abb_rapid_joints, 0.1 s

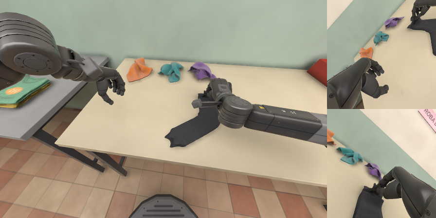R joints 101 55 -93 126 10 -78 91, 604 -216 63, 59 -9 -80, 79 -11 60, 0, tips 15 40 125, 21 52 126, 8 48 126, -13 47 122, -28 49 109. L joints 118 56 -80 120 83 -78 43, 497 171 133, 0 1 -100, -92 39 0, 37, tips 15 -21 124, 21 -72 125, 4 -73 125, -13 -73 121, -28 -75 109. Torso joints 131. Base. Head 0 34. Camera 206 0 398, 66 0 -75, 0 -100 0
T_ROB_R: MoveAbsJ [100.8,55.0,-93.3,125.7,10.3,-78.5,90.7], vmax, fine, tool0;
T_ROB_R: g_MoveTo 0.0;
T_ROB_R: Set_thumb [15.2,40.4,125.0];
T_ROB_R: Set_index [21.2,51.7,126.0];
T_ROB_R: Set_middle [7.7,48.1,126.2];
T_ROB_R: Set_ring [-12.7,46.7,122.0];
T_ROB_R: Set_little [-28.1,48.9,109.3];
T_ROB_L: MoveAbsJ [118.5,56.2,-79.7,119.8,82.9,-77.7,42.9], vmax, fine, tool0;
T_ROB_L: g_MoveTo 36.7;
T_ROB_L: Set_thumb [15.1,-20.8,124.2];
T_ROB_L: Set_index [21.0,-72.3,125.1];
T_ROB_L: Set_middle [4.2,-72.7,125.4];
T_ROB_L: Set_ring [-12.7,-73.0,121.5];
T_ROB_L: Set_little [-27.6,-74.6,109.2];
Set_torso [131.0];
Set_base [0.0,0.0,0.0];
Set_head [-0.1,34.4];

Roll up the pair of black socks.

T_ROB_R: MoveAbsJ [99.2,55.6,-95.8,129.2,3.6,-81.3,94.0], vmax, fine, tool0;
T_ROB_R: Set_thumb [19.2,76.0,106.8];
T_ROB_R: Set_index [19.1,31.4,116.0];
T_ROB_R: Set_middle [4.7,36.9,119.7];
T_ROB_R: Set_ring [-12.7,46.6,122.0];
T_ROB_R: Set_little [-28.0,48.9,109.3];
T_ROB_L: MoveAbsJ [118.4,56.2,-79.8,119.8,82.8,-77.6,42.9], vmax, fine, tool0;
T_ROB_L: g_MoveTo 36.8;
T_ROB_L: Set_thumb [15.0,-20.9,124.2];
T_ROB_L: Set_middle [3.8,-72.1,124.5];
T_ROB_L: Set_ring [-12.5,-73.3,121.4];
T_ROB_L: Set_little [-27.8,-74.3,108.9];
Set_base [0.0,0.1,0.0];
